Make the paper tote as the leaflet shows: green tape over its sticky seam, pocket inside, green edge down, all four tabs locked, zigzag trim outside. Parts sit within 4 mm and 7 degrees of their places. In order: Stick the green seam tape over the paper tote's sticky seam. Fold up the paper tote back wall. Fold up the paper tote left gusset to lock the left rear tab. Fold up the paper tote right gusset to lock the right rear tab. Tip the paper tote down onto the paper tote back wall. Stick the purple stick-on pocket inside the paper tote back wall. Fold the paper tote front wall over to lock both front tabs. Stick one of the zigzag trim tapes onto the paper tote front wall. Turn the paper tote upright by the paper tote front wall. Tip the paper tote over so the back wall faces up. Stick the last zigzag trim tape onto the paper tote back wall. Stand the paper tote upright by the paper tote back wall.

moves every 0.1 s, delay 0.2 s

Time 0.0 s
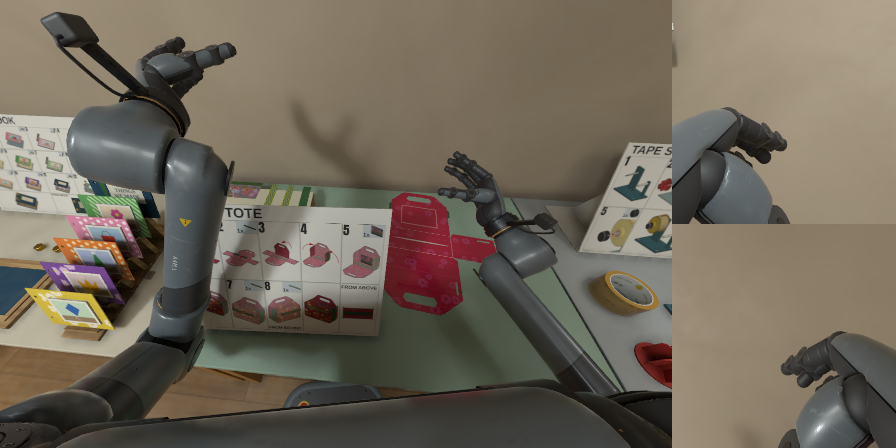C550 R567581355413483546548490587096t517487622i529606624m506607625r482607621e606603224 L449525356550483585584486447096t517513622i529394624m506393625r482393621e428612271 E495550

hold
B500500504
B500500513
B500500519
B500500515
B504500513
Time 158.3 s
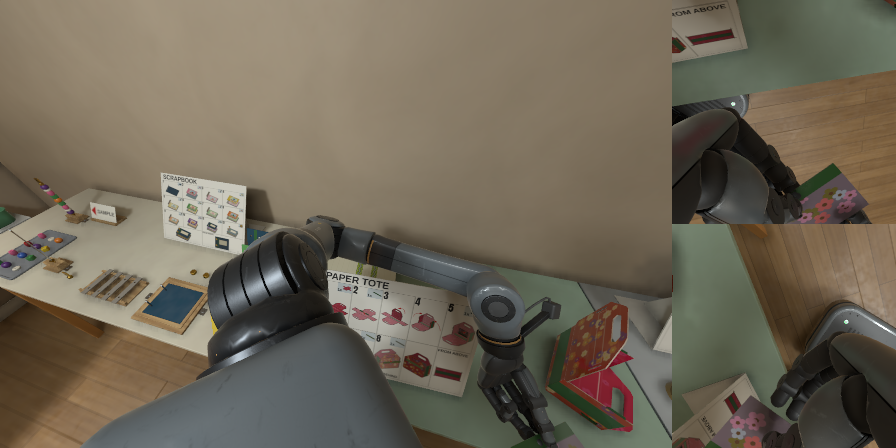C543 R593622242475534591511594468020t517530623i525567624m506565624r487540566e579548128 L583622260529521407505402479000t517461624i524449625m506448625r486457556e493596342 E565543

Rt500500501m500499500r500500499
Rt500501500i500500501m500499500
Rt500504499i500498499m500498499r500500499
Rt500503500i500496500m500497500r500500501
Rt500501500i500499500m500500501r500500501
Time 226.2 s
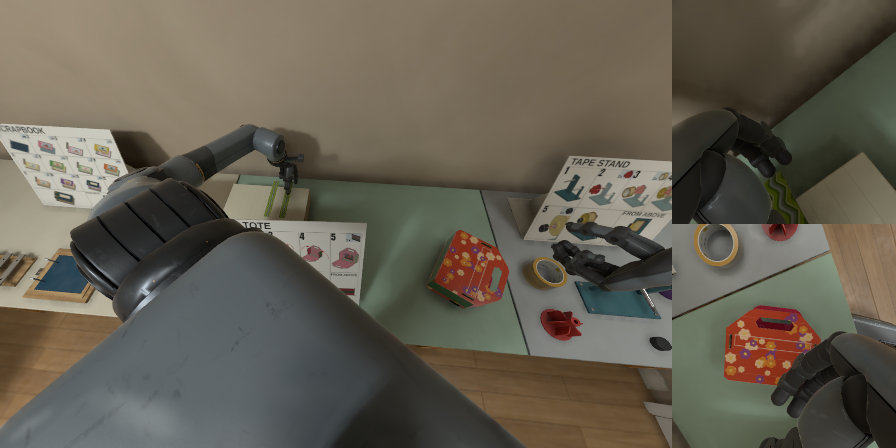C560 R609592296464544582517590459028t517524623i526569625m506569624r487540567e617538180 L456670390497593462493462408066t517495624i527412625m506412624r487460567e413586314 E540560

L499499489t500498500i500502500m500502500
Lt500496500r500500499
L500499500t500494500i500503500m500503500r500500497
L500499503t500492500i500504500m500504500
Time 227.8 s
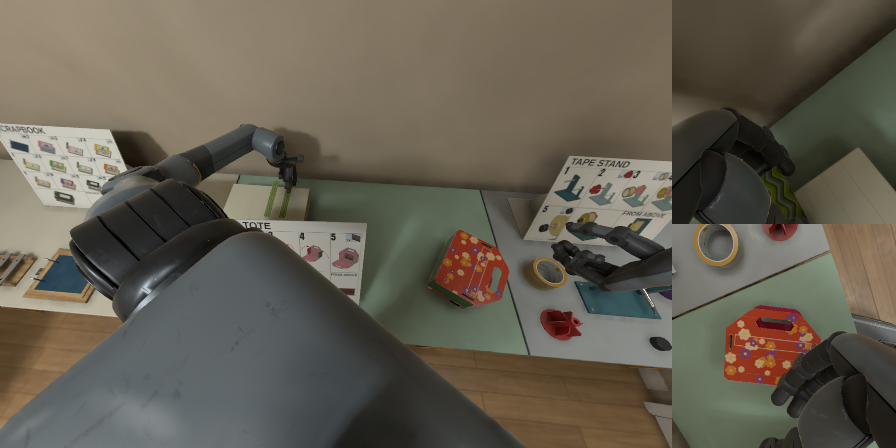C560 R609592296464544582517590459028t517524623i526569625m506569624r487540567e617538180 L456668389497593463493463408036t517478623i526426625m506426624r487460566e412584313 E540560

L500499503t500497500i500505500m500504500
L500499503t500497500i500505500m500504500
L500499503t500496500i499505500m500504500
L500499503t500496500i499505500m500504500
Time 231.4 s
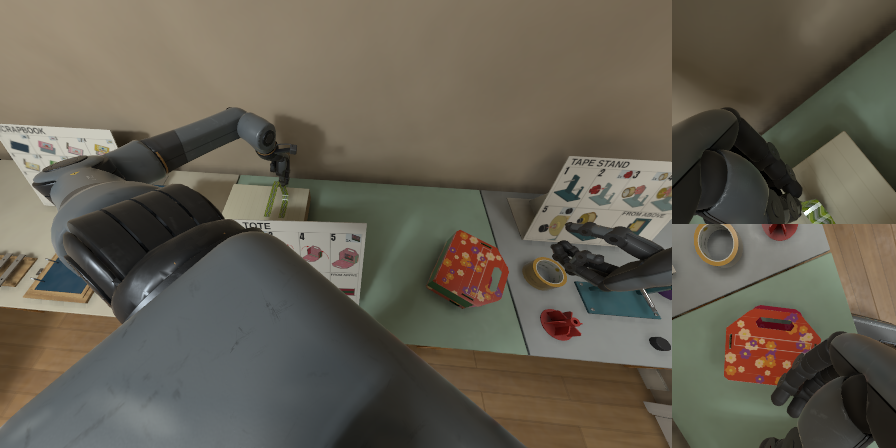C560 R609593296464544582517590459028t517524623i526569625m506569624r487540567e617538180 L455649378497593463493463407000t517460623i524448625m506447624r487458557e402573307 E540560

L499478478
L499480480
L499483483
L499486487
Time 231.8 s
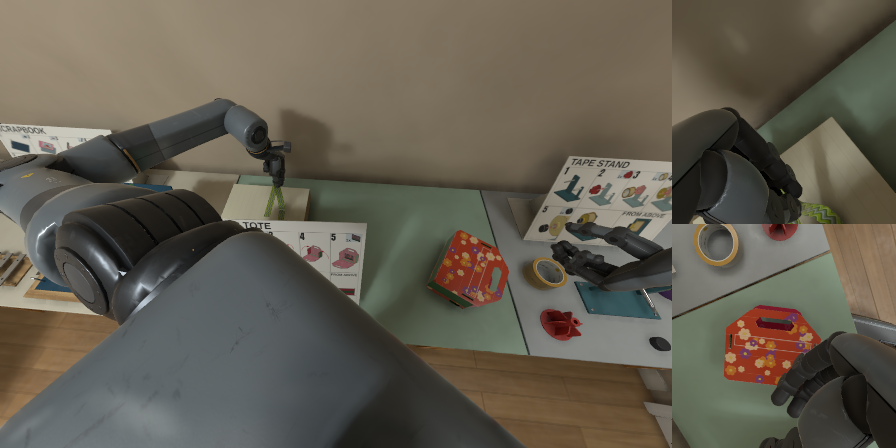C560 R609593296464544582517590459028t517524623i526569625m506569624r487540567e617538180 L454639368497593463493463407000t517460623i524448625m506447624r487458557e395565300 E540560

L498487492
L499488494
L500488495
L500482497
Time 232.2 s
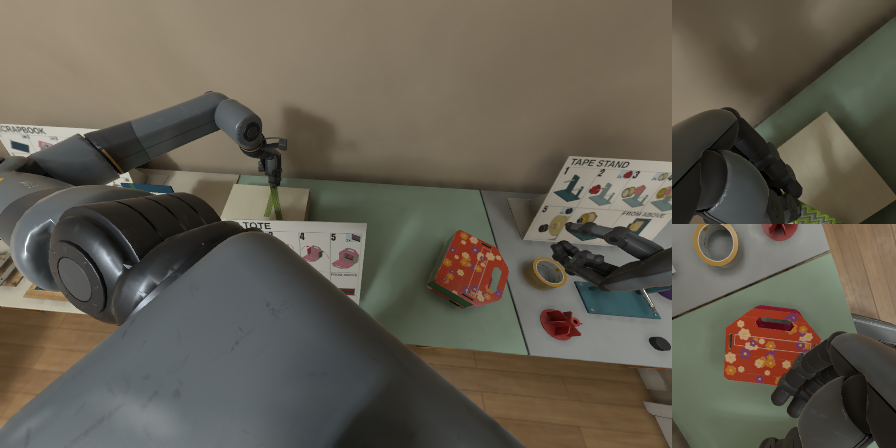C560 R609593296464544582517590459028t517524623i526569625m506569624r487540567e617538181 L453632363497593463493463407000t517460623i524448625m506447624r487458557e393562295 E540560

L499478499
L500485500
hold
L500500500
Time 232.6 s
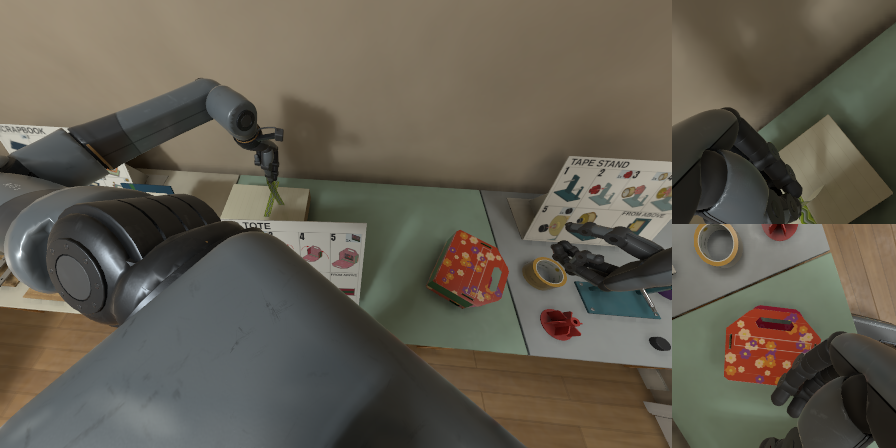C560 R609593296464544582517590459028t517524623i526569625m506569624r487540567e617538180 L453625362497593463493463407000t517460623i524448625m506447624r487458557e392560293 E540560

hold
hold
hold
R506519507491495492500t500502500i500499500 L503498499499498499500
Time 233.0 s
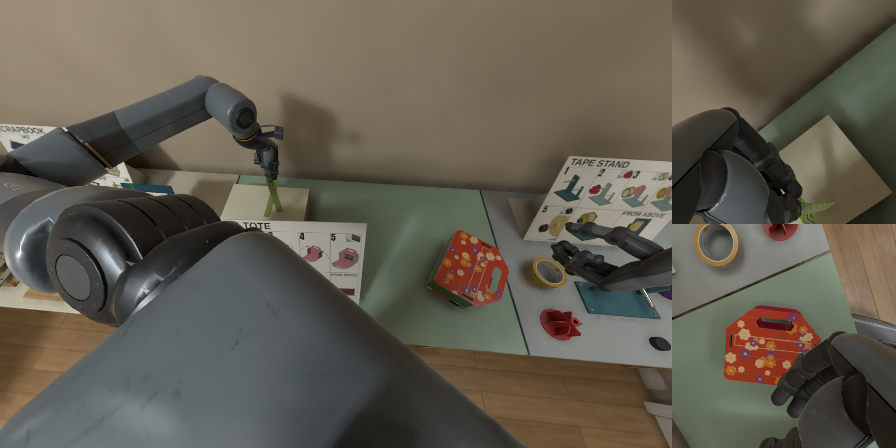C560 R609593296464544582517590459028t517524623i526569625m506569624r487540567e617538180 L453624362497593463493462408000t517460623i524448625m506447624r487458557e392560293 E540560

R512539514482490484500t501507499i500497499m500497499r500500499 L507497499497495499500
R515546519479488482500t500501500i500499500m500499500r500500501 L513496500496493499500
R516547519480488482500t500506499i500497499m500497499r500500499 L517494501495491498500
R516548514485490487500t499499501i500500501m500499501r500500501 L519492498493488498500
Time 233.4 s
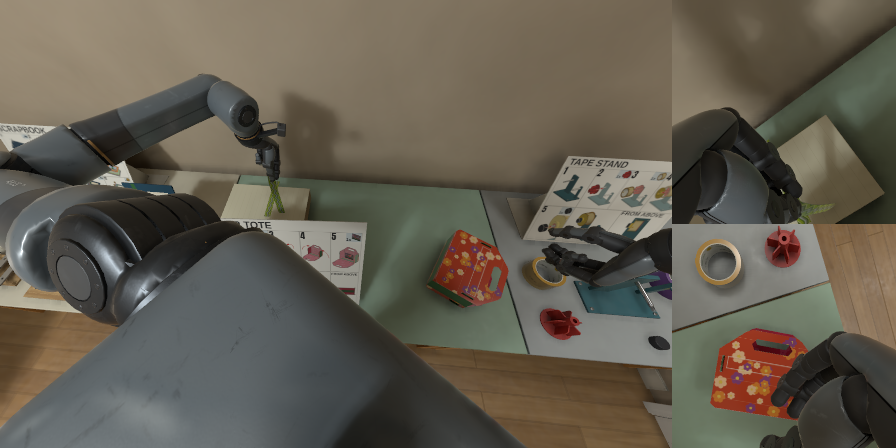C560 R613604300464562570534578448023t517528623i525567624m506568624r487540566e621542191 L455623362500592460497460408000t517460623i524448625m506447624r487458557e392560295 E540560

R517549508491492493500t500502501i500497501m500497501 L521490495492486497500e508500518
R519550502498494502500t500501501i500497501m500497501 L527487493491483496500e510501520
R521551498504496509500t500504499i500497499m500498499r500500499 L531485493490480496500
R523553497507497511500t501513497i499493498m500493498r500500497 L536484493488478496500
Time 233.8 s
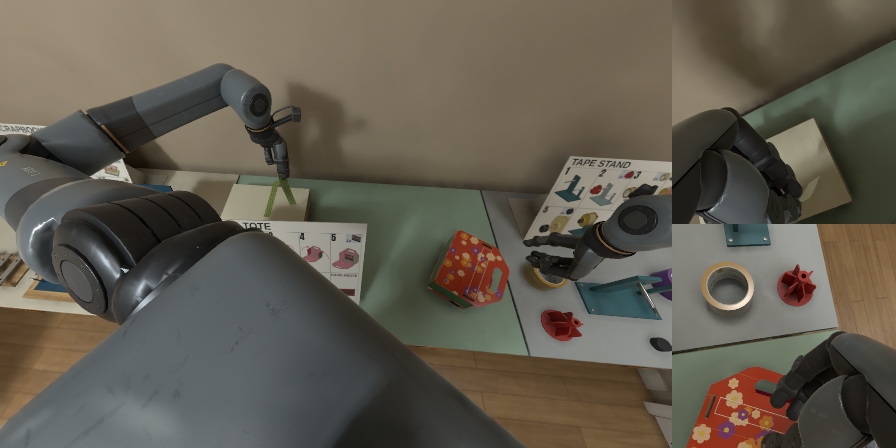C560 R620626304465579551553561441020t517529624i525566625m506565625r487540567e622550208 L465619360513587452513450414000t517460623i524448625m506447624r487458557e395559301 E540560

R521550498508498511500t500502500i500498500m500499500r500500499 L539484492487476495500
R513531499t501508498i500495499m500496499r500500499 L539484493487475495500
R504511499502500502500t500495502i500501501m500501501r500500502 L539484492486474495500
R500500499 L538483492486474494500
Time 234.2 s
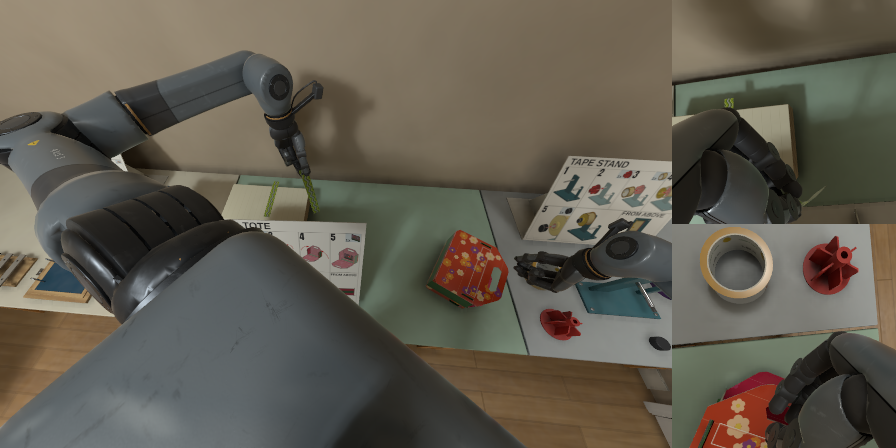C560 R628647304451568555544574449008t517536622i525561624m506561624r487540565e620564209 L482612357536575446536435433000t517460623i524448625m506447624r487458557e400558311 E540560

Rr500500501 L538484491487475494500
L539484490487475495500
L540485490486475495500
L540486490486474494500
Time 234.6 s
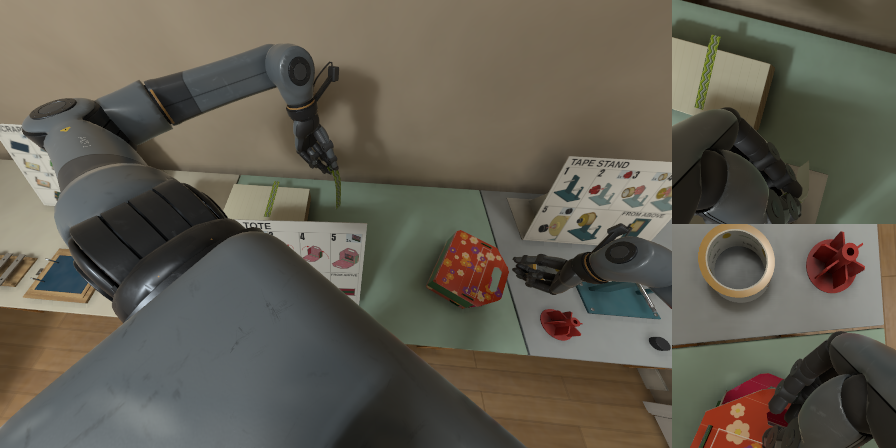C560 R629648304451567556544574450012t517533624i525561625m506561624r487540567e620566209 L501605353562561451550420465000t517460623i524448625m506447624r487458557e407558320 E540560

L539486490487474494500
L537487489487475495500
L536489489486475495500
L537490489486474494500
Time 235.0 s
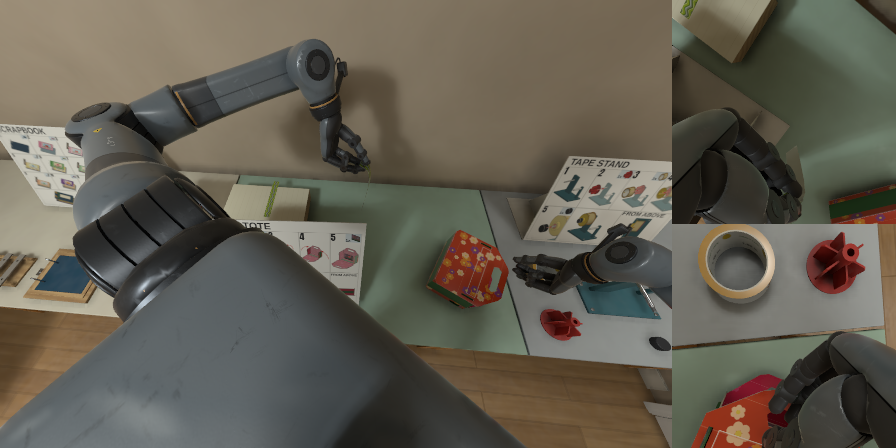C560 R629648304451567556544574449012t517532624i525561625m506561624r487540567e620566209 L519598349583546469549413502000t517460623i524448625m506447624r487458557e412563325 E540560

L537491489487474495500
L536493488488476495500t501494498m500503498r500499500
L537494488489477496500
L538496487491478497500
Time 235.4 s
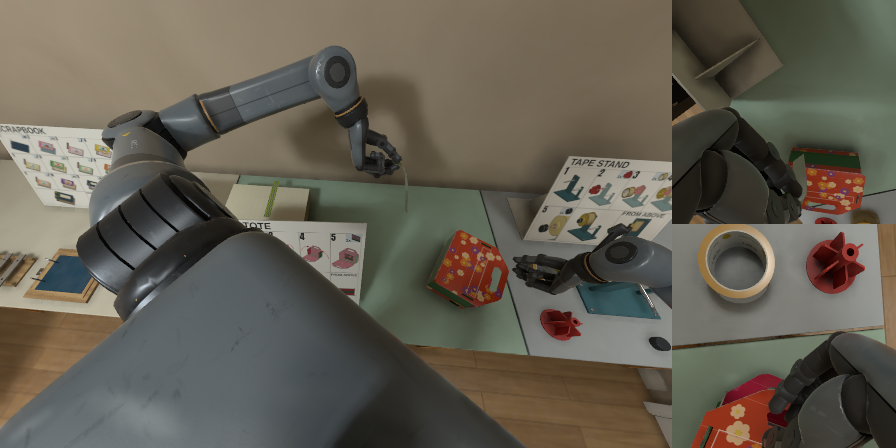C560 R629648304451567556544574449012t517532624i525561625m506561624r487540567e620566209 L536593345593535495535414537000t517460623i524448625m506447624r487458557e419568329 E540560

L539498487493479498500
L540500486496481500500
L541502485498483502500e544509517
L543506485500485503500
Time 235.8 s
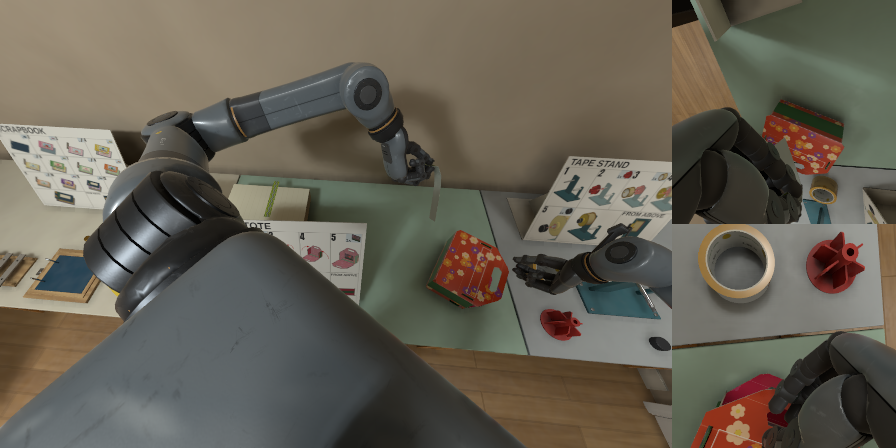C560 R629648304451567556544574449012t517532624i525561625m506561624r487540567e620566209 L553592341592532521516419556000t517461623i524448625m506447623r486457557e429572334 E540560

L543509484502486505500
L543512483504488507500
L544515482506490508500
L543519482507492509500
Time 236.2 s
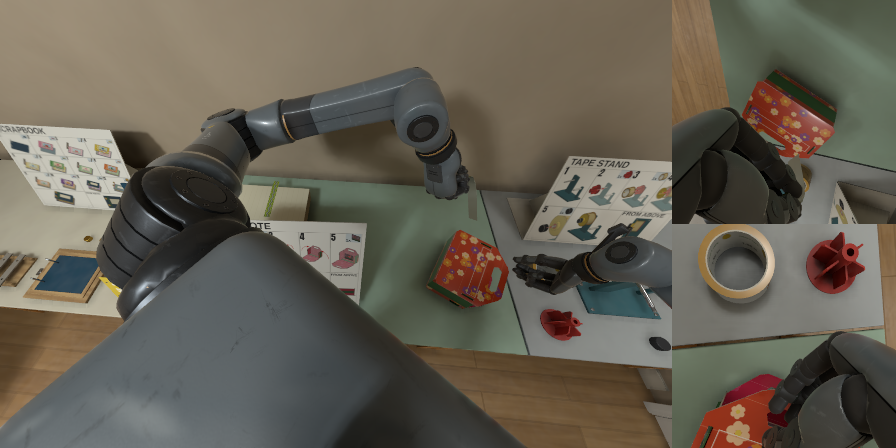C560 R629648304451567556544574449012t517532624i525561625m506561624r487540567e620566209 L572595334583537541508419558000t517461623i524448625m506447623r486457557e451575341 E540560

L543522481508492511500
L542524481508492511500m500501499
L541525481508492510500
L537526482507493510500
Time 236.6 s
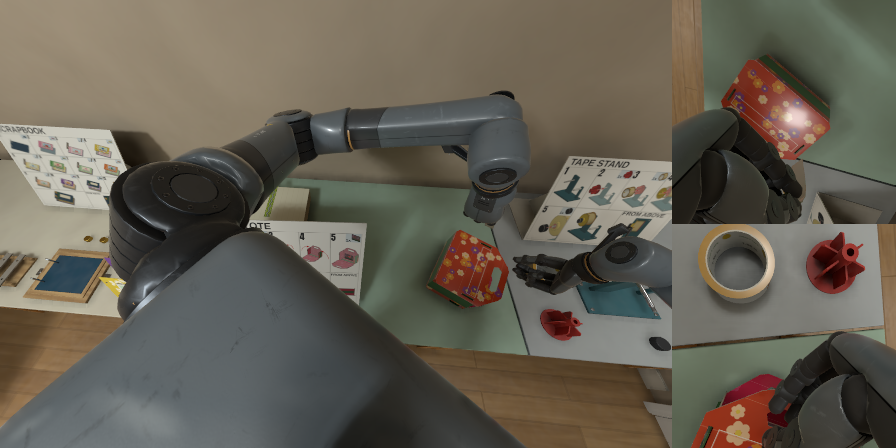C560 R629648304451567556544574449012t517532624i525561625m506561624r487540567e620566209 L591604327571543555513415551000t517461623i524448625m506447623r486457557e480575341 E540560

L533524484506494509500
L528522486505495508500
L523519488505496507500e535493473
L519516491504496505500e529489477
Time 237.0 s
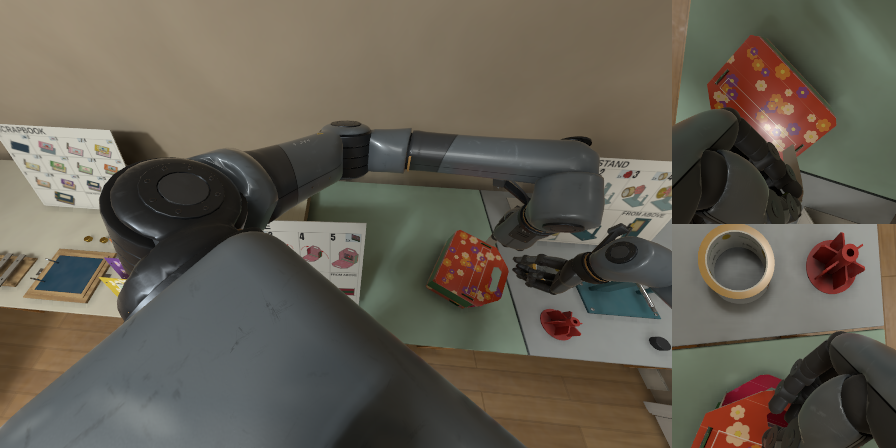C560 R629648304451567556544574449012t517532624i525561625m506561624r487540567e620566209 L606615319558546567520412543000t517461623i524448625m506447623r486457557e505573331 E540560

L516513493503497504500e524491479
L512509495502498503500
L508506496501499502500
L504504498
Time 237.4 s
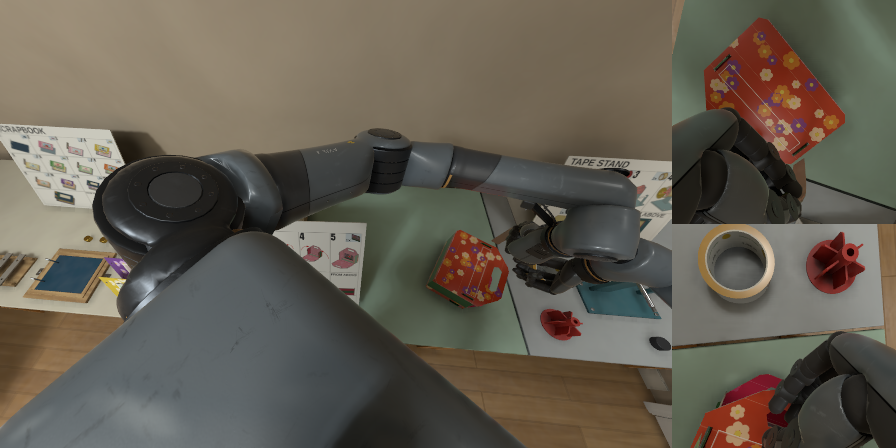C560 R629647304451567556544574450012t517532624i525561625m506561624r487540567e620565209 L614621316551547572525412539000t517461623i524448625m506447623r486457557e519569320 E540560

L501501499500500500500
hold
hold
hold
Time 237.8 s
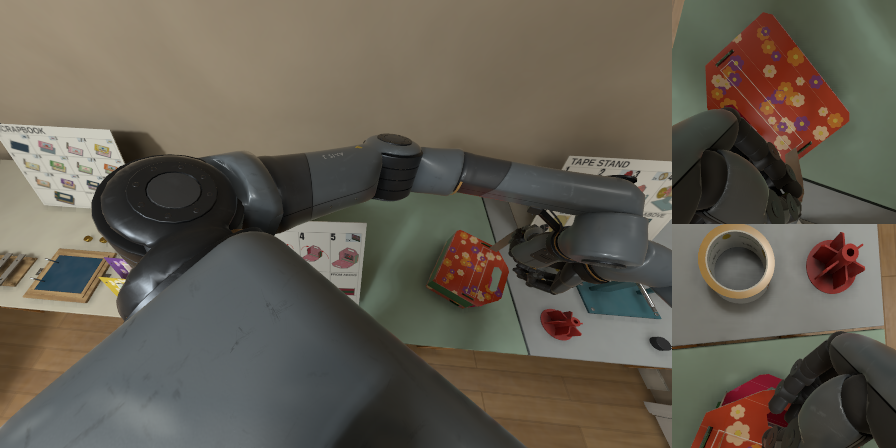C560 R629647304451567556544574450012t517532624i525561625m506561624r487540567e620565209 L616623315550547573526412539000t517461623i524448625m506447623r486457557e522569316 E540560

hold
L498503501500499500500
L496506501
L496507501500499501500
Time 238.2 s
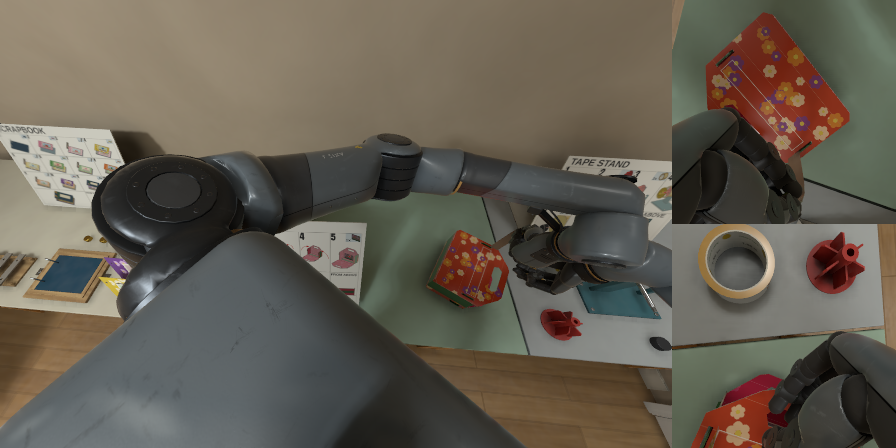C560 R629647304451567556544574450012t517532624i525561625m506561624r487540567e620565209 L616623315550547573526412539000t517461623i524448625m506447623r486457557e522569316 E540560

L496508501
L497508500
L499508499
L498506496
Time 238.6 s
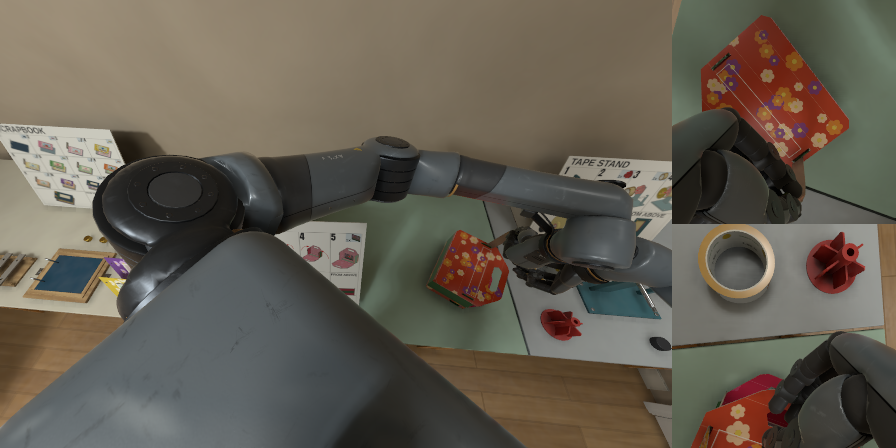C560 R629647304451567556544574450012t517532624i525561625m506561624r487540567e620566209 L614626315548547574526412539000t517461623i524448625m506447623r486457557e521570316 E540560

L495503493e499498502
L493501490498500501500e500494503
L492499488495500503500e500496502
L491499487491500506500
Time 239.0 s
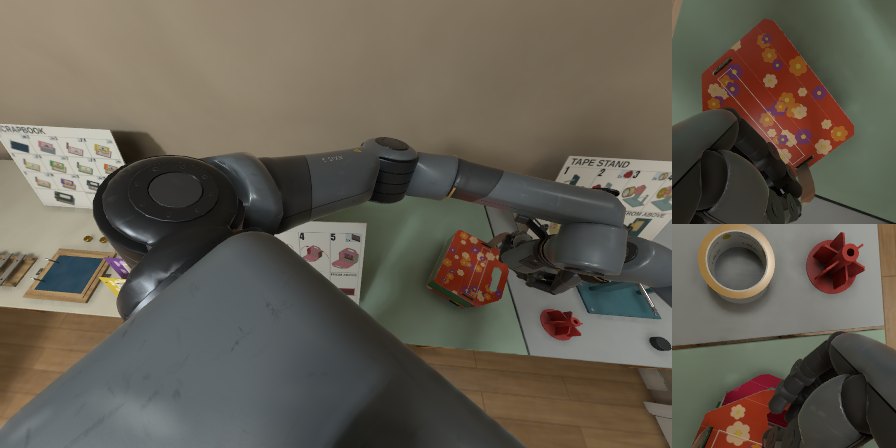C560 R629647304451567556544574450012t517532624i525561625m506561624r487540567e620566209 L613629313548548574526412540000t517460623i524448625m506447623r486457557e521571316 E540560

L491499487488500508500
L491500487487500509500
L492501488488499508500
L493504489493499505500
